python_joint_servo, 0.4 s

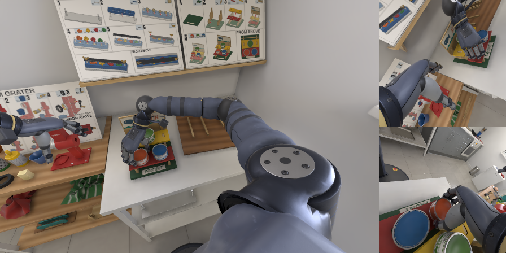R joints 64 46 -71 90 105 -73 -64, 500 -158 77, -1 -1 -100, -19 98 0, 59, tips 15 9 124, 21 83 125, 4 83 125, -13 77 122, -28 79 109. L joints 80 23 -68 78 88 -70 -18, 608 17 213, 0 0 -100, -37 93 0, 96, tips 15 12 123, 21 -106 124, 4 -106 125, -13 -107 122, -28 -104 102. Torso joints 736. Base. Head -45 44. Camera 108 -58 591, 51 -51 -70, -71 -71 0
right.servo_j([1.124, 0.799, -1.236, 1.579, 1.839, -1.276, -1.120])
right.gripper.move(0.059)
right.move_thumb(0.015, 0.009, 0.124)
right.move_index(0.021, 0.083, 0.125)
right.move_middle(0.004, 0.083, 0.125)
right.move_ring(-0.013, 0.077, 0.122)
right.move_little(-0.028, 0.079, 0.109)
left.servo_j([1.396, 0.407, -1.182, 1.354, 1.530, -1.226, -0.311])
left.gripper.move(0.096)
left.move_thumb(0.015, 0.012, 0.123)
left.move_index(0.021, -0.106, 0.124)
left.move_middle(0.004, -0.106, 0.125)
left.move_ring(-0.013, -0.107, 0.122)
left.move_little(-0.028, -0.104, 0.102)
torso.move(0.736)
base.move(0.000, 0.000, 0.000)
head.move(-0.787, 0.769)

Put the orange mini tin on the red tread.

right.servo_j([1.125, 0.799, -1.236, 1.579, 1.839, -1.276, -1.119])
right.gripper.move(0.066)
right.move_thumb(0.015, 0.005, 0.124)
right.move_index(0.022, 0.087, 0.125)
right.move_middle(0.004, 0.087, 0.125)
right.move_ring(-0.013, 0.081, 0.122)
right.move_little(-0.028, 0.083, 0.109)
